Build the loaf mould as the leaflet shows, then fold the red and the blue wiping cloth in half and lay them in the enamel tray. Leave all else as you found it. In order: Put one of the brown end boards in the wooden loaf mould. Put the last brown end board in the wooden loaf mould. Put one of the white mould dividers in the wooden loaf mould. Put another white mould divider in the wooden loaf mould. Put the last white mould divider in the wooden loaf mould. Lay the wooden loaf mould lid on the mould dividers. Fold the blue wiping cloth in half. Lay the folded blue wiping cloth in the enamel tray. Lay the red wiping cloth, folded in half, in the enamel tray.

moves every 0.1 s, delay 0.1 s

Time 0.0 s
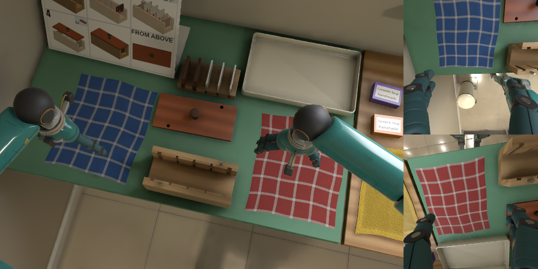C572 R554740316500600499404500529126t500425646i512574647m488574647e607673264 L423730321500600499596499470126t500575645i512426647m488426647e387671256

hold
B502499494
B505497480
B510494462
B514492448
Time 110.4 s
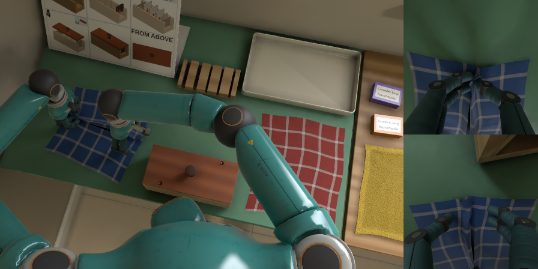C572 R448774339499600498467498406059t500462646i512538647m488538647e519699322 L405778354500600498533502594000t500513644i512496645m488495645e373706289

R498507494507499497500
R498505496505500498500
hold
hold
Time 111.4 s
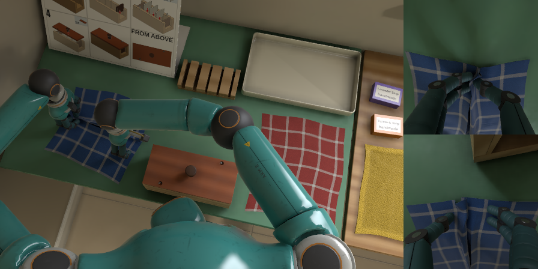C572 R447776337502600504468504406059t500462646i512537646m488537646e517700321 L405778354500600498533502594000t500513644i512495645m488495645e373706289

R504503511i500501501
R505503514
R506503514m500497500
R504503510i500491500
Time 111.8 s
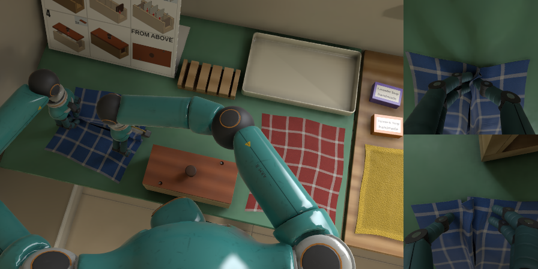C572 R448776340501600503468503405065t500462646i512547647m488540647e518700321 L405778354500600498533502594000t500513644i512496645m488495645e373706289

Ri500488500
R502503504i500486500
Ri500485500
Ri500485499
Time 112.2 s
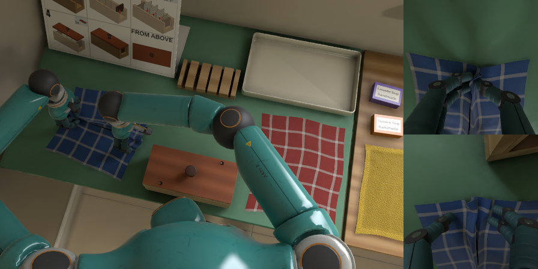C572 R449776341501600503468503405063t500462646i512545647m488539647e518700321 L405778354500600498533502594000t500513644i512496645m488495645e373706289

Ri500485499
Ri500486499
hold
hold
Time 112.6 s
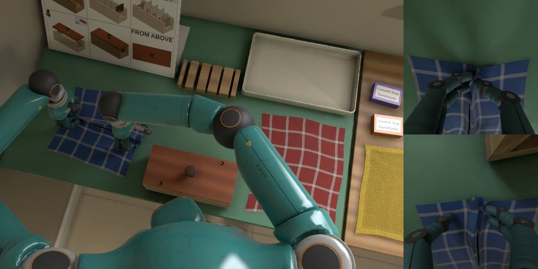C572 R449776342501600503468504405058t500462646i512533646m488540646e518700321 L405778354500600498533502594000t500513644i512495645m488495645e373706289

Ri500497500
Ri500499500m500498501
Ri500500501m500497501
R501504503498500501500i500501501
R501505503494500502500i500502500
R501504502495500501500i500504500m500496500
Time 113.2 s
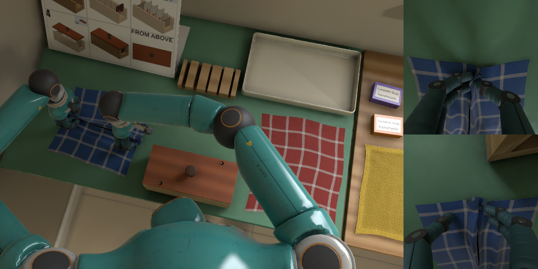C572 R449776342501600502468502405057t500461646i512532647m488540647e519700321 L405778354500600498533502594000t500513644i512496645m488495645e373706289

R501502501i500505500
Rt500499500m500499500
Rt500499500i500503500m500501500
hold
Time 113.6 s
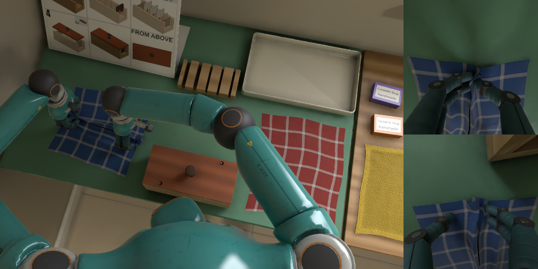C572 R449777342500600498468498405058t500462645i512536646m488537647e519701321 L405778354500600498533502594000t500513644i512495645m488495645e373706289

Rt500498500i500502500m500502500
Rt500503500i500497500m500497500
Rt500512500i500488500m500488500
hold
Rt500512500i500488500m500488500
Rt500499500i500488500m500487500
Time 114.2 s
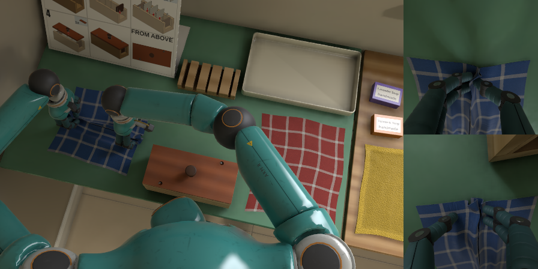C572 R449777342500600498468498405045t500468646i512529647m488530647e519701321 L405778354500600498533502594000t500513644i512495645m488495645e373706289

Rt500498500i500488500m500487500
Rt500507498i500498499m500496498
Rt500521494i500492496m500488495
Rt500532489i500484493m500480492
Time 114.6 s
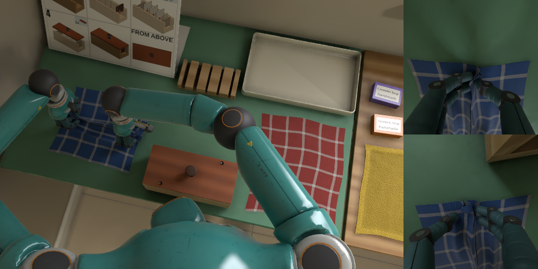C572 R449777342500600498468498405031t500472645i512518646m488520647e519701321 L405778354500600498533502594000t500513644i512495645m488495645e373706289

Rt500529488i500480492m500479492
Rt500520491i500484494m500483494
Rt500515494i500485495m500486495
Rt500515493i500485494m500486494
Rm500485494
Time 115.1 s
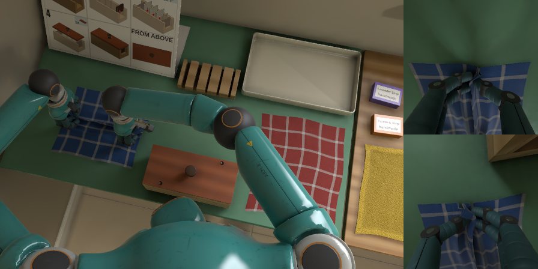C572 R449777342500600498468498405000t500493640i512508644m488508643e519701321 L405778354500600498533502594000t500513644i512495645m488495645e373706289

Rt500514493i500486494m500486494
Rt500511495i500488495m500488495
Rt500510496i500489496m500490496
Rt500508497i500491497m500491497 Lt500499500i500500501m500500501
Rt500508497m500492497 L500502500t500494498i500504499m500504499
Rt500508497 L500501500t500489495i500508497m500508497
Lt500487494i500510496m500509496
R499499500 L500499501m500509496
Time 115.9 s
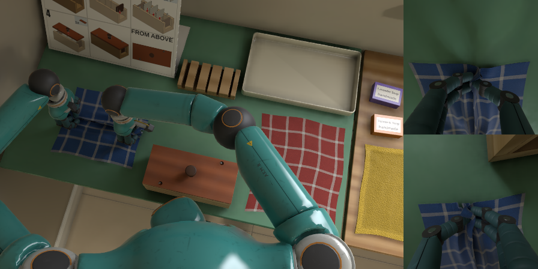C572 R449777342500600498468498405000t500492641i512508645m488507644e519701321 L405778354500600498533502594000t500511644i512497645m488496645e373706289

R499495499t500508497 L501495501501500500500
R498491498501501500500 L501492501
R498489497 L501490501501500500500m500509496
R498489497501500500500 L501490501
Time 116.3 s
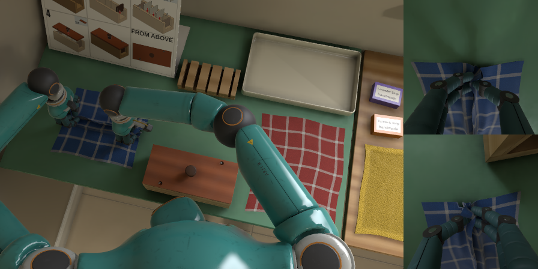C572 R448774342500600499467499406000t500493642i512508645m488507645e519700322 L405775354499600499533501594000t500510644i512497645m488497645e372706289

R499490498501500500500i500490496m500491497 L501490501501500500500
R499493498 L501493501
R499497499 L501497501
Rt500509496
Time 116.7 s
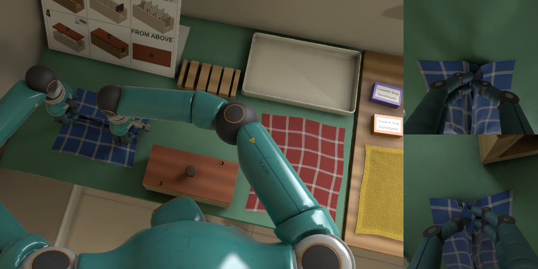C572 R448770341500600500467500406000t500492642i512508645m488507645e520697323 L405771355499600500533500594000t500510644i512497645m488497645e372704289

R500500500m500491496
Ri500490496
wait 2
R499504498t500512494i500487494m500488494 L499504498t500485493i500511495m500511495
R499508497t500521488i500481490m500482490 L499508496t500477486i500518490m500518490
R499510496i500480490m500481490 L498510496t500475485i500519489
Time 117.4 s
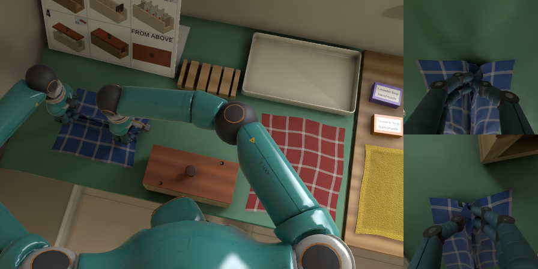C572 R448771341500600500467500406000t500492642i512508646m488507645e519698322 L406772355500600500533500594000t500510644i512497645m488497645e372704289

R499509496 L499509497t500476486m500518490
Rt500513493i500487494m500488494 L499505498t500484491i500510494m500510494
R500502499t500498500i500502499m500503499 L500502499t500500499i500494500m500494500
Rt500487503i500512501m500513501 Lt500511502i500483502m500483502
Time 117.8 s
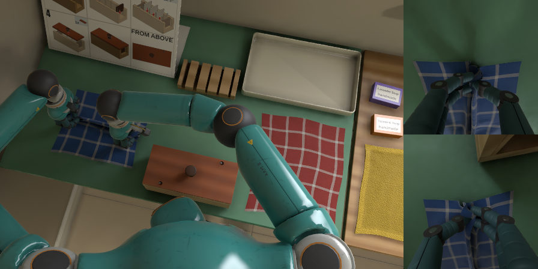C572 R447774339500600500467500406000t500493642i512508646m488507645e519700322 L405775353500600500533500594000t500510643i512498645m488497645e372705288

R500501500t500484504i500514501m500515502 Lt500514502i500481502m500482502
Rt500486503i500512501 Li500485502
Rt500494501i500505501m500505501 Lt500505501i500493501m500494501
Rt500499500i500501500 Li500498500m500499500
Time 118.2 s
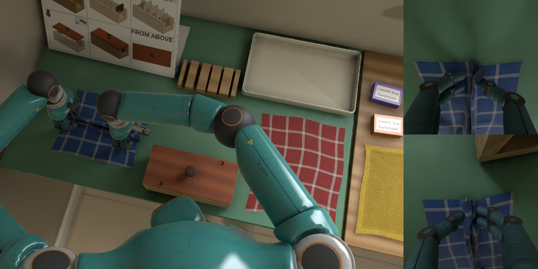C572 R447774339500600500467500406024t500479646i512520647m488520647e519700322 L405775353499600500533500594023t500521645i512481646m488480647e372705288

R500498500 L500498500
R500488500501500500500 L500490501
R501479501502500501500t500505500i500496500m500496500 L501482503t500496500i500504500m500504500
R503478508502500501500t500507498i500495499m500495499 L505483510t500493498i500505499m500505499
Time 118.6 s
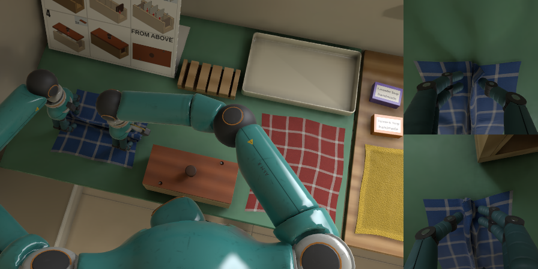C572 R447772339500600500467500406027t500477646i512521647m488521647e519699322 L405774354499600500533500594026t500522646i512479647m488479647e371704288

R505483516502500501500t500503500i500497500m500497500 L508490517t500497500i500503500m500503500
R508492523502500502500t500507498i500495499m500494499 L509496523t500493497i500505498m500506498
R510501527t500499500i500499500m500499500 L509500525t500486495i500511496m500511496
R510506528501500501500m500501500e503500501 L510504525t500498500i500502500m500502500
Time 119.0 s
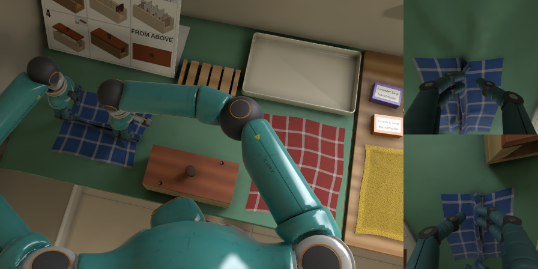C572 R449765345497600504467503406016t500483645i512517646m488516646e523695324 L408768360500600500533500594016t500517645i512483646m488484646e375703293

R508509524502500501500t500497501 L509506522t500506503i500497502m500496502
R506514516 L506511515
R503519508 L503516509
R500520503 L501518504
